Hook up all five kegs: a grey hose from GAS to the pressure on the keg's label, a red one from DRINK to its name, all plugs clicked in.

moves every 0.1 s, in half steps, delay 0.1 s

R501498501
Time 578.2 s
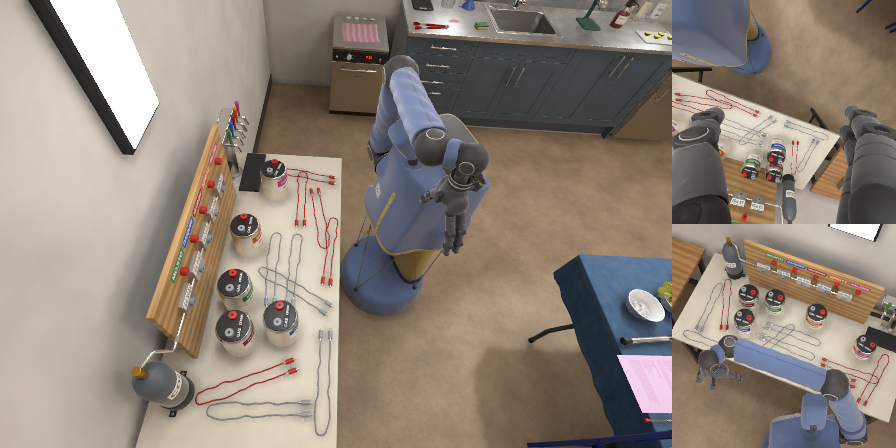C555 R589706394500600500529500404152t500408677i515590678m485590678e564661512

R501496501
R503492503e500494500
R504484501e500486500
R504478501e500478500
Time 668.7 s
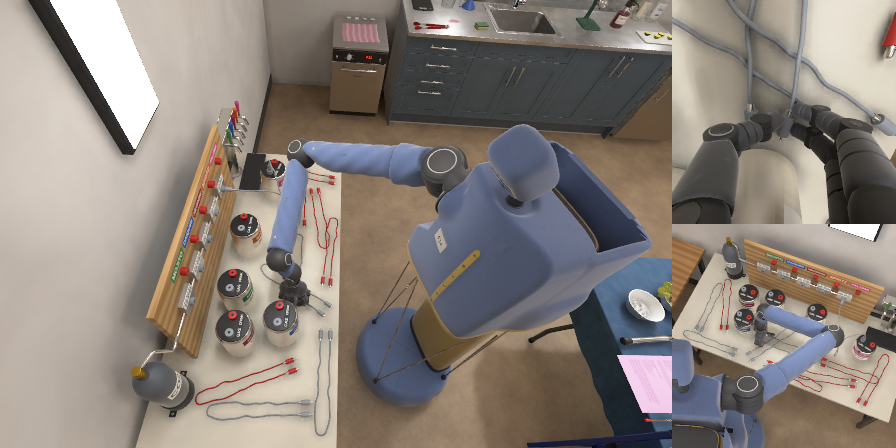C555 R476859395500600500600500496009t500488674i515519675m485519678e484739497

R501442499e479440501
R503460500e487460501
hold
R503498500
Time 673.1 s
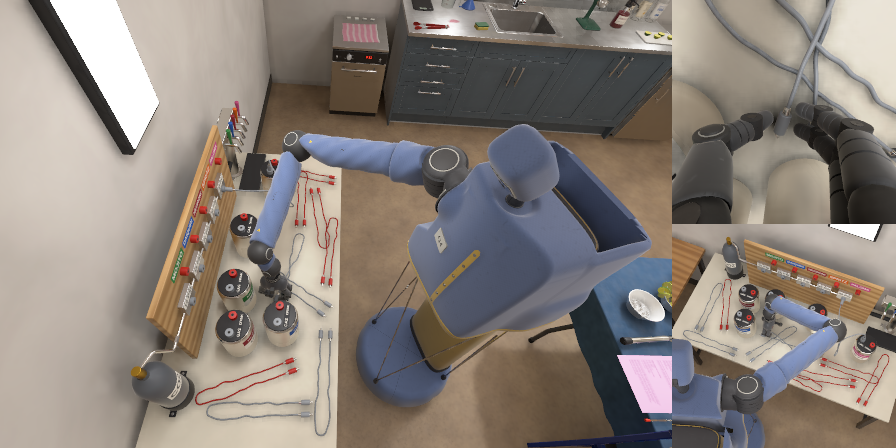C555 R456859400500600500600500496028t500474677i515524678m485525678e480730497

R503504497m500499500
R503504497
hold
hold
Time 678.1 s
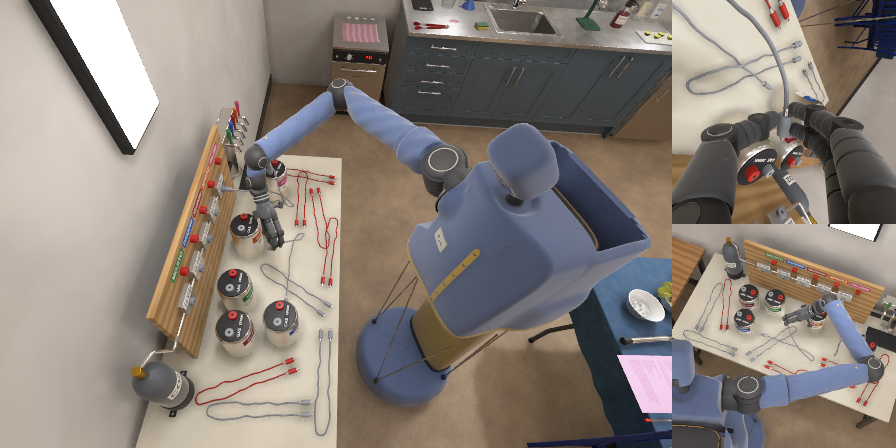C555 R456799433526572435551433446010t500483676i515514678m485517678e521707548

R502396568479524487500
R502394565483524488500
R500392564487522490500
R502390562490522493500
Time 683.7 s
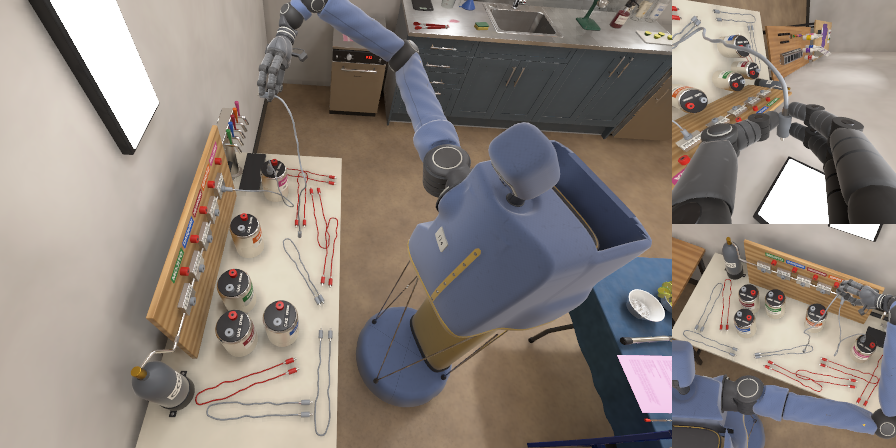C555 R457669491476550417486413452010t500483676i515514678m485517678e579678570

hold
hold
hold
hold
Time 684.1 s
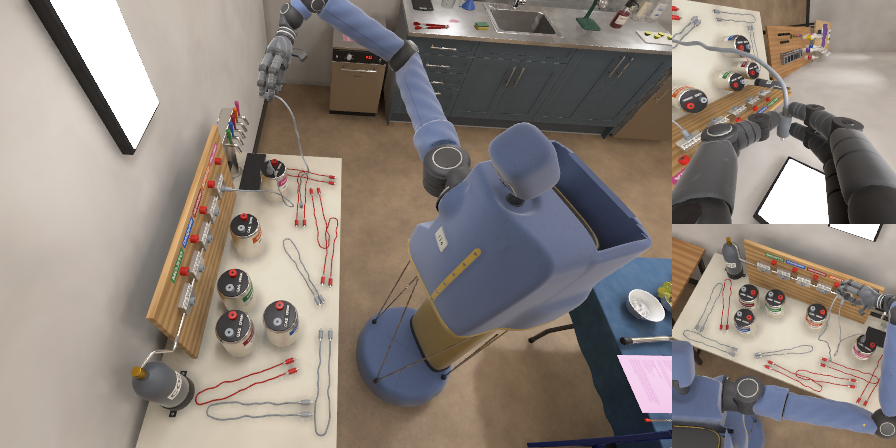C555 R457669491476550417486413452010t500483676i515514678m485517678e579678570

hold
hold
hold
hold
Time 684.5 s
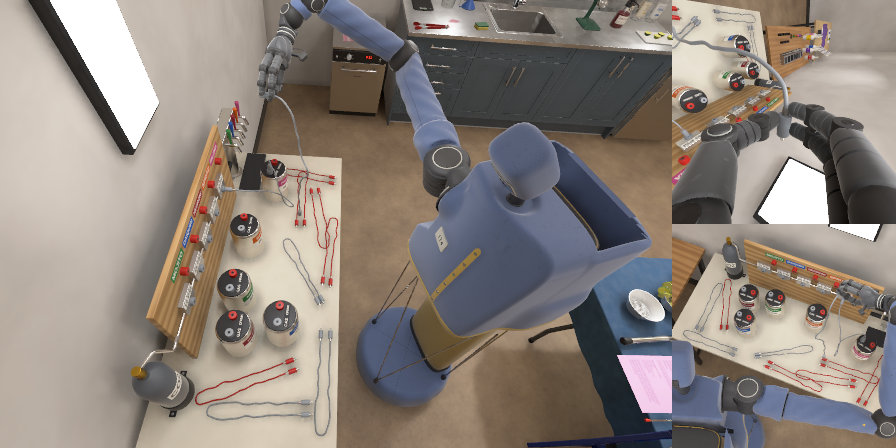C555 R457669491476550417486413452010t500483676i515514678m485517678e579678570

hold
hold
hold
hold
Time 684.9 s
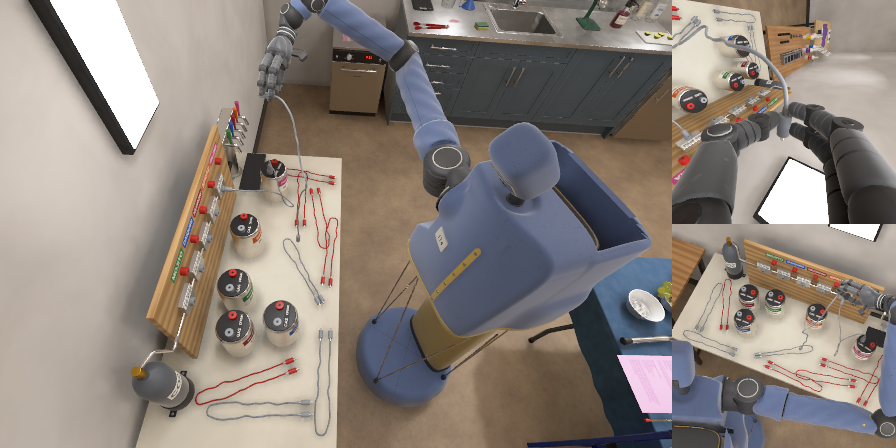C555 R457669491476550417486413452010t500483676i515514678m485517678e579678570

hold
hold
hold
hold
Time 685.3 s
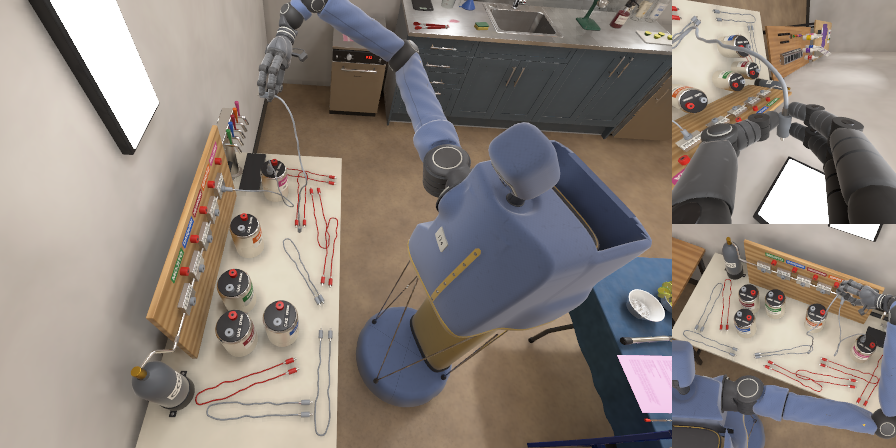C555 R457669491476550417486413452010t500483676i515514678m485517678e579678570

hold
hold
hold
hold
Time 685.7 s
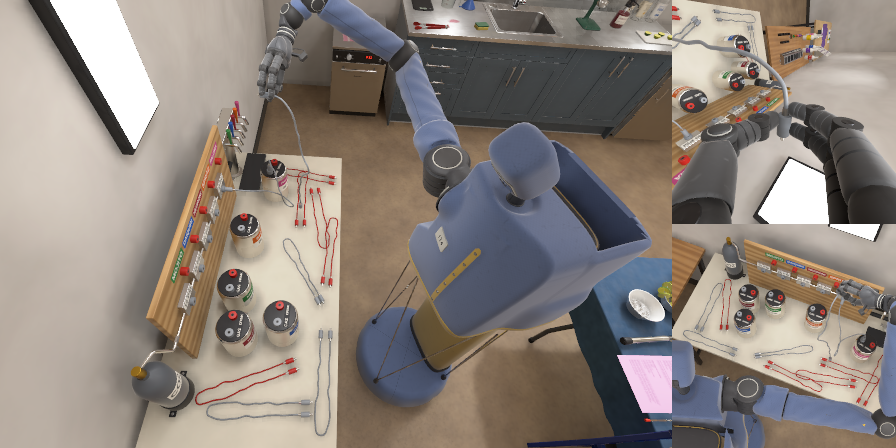C555 R457669491476550417486413452010t500483676i515514678m485517678e579678570

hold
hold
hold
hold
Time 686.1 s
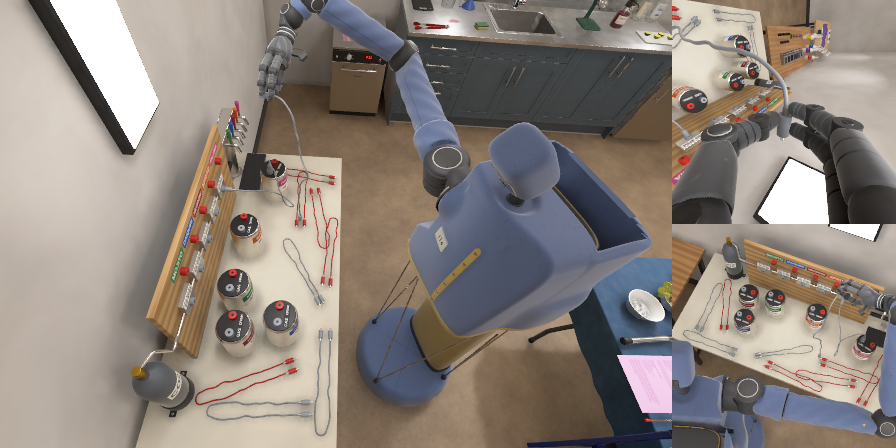C555 R457669491476550417486413452010t500483676i515514678m485517678e579678570

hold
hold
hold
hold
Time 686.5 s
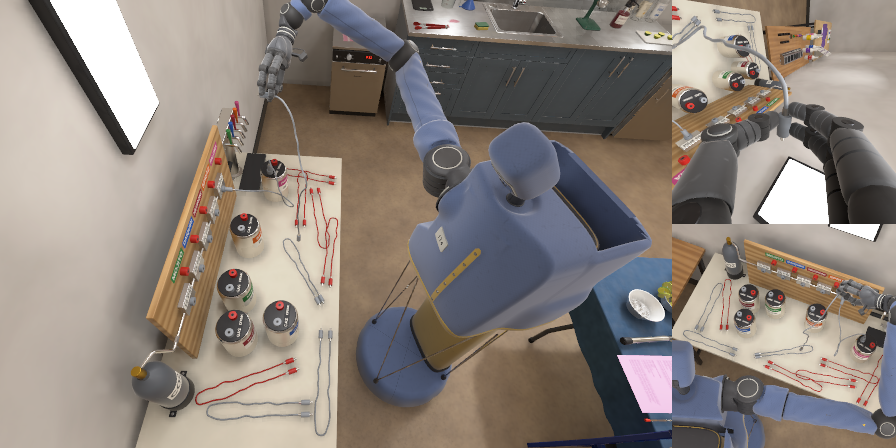C555 R457669491476550417486413452010t500483676i515514678m485517678e579678570

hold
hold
R518512507
R532530519
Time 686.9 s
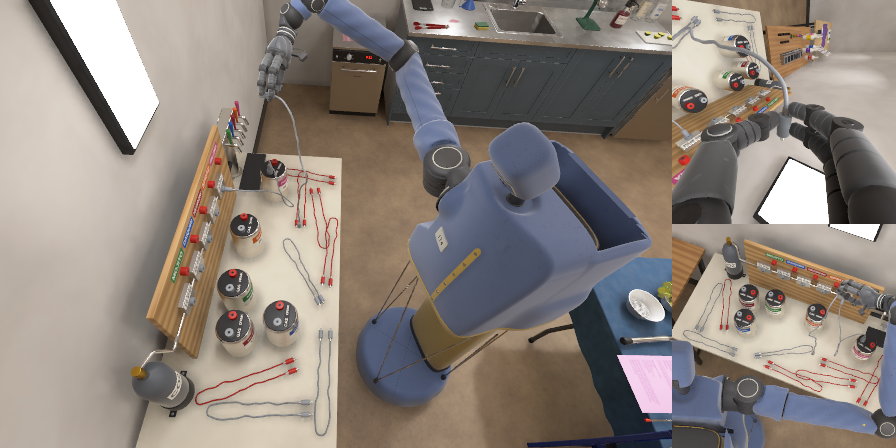C555 R457669491476550417486413452010t500483676i515514678m485517678e579678570

R543548528
R543566528
R527590516
R510612504e544514502
